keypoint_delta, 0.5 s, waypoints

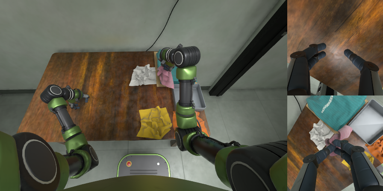R 123 544 498, 7 92 38, 75 20 -63, 0, tips 0 -8 146, 12 4 147, -12 3 147. L -402 767 379, -9 99 8, 80 2 60, 44, tips 0 31 146, 12 -30 147, -12 -30 147. Base. Head 0 60. Camera 859, 0 87 50, 100 0 0

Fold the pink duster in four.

R427488495485499503495501501t500513495i500491496m500491496 L500500500496500497503500502t500499500i500501500m500500500 B500500500 E501500
